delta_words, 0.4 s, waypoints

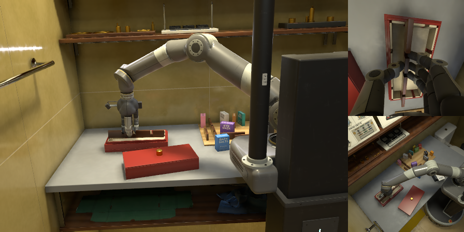R -233 522 1406, -4 99 15, -5 -15 99, 5, tips 0 -15 175, 30 13 178, 0 13 177, -30 13 177. Camera 606, -1 31 95, 100 4 0

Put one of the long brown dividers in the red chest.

R down 11 tipright 1 close 5t500522489i500487495m500488495r500490497
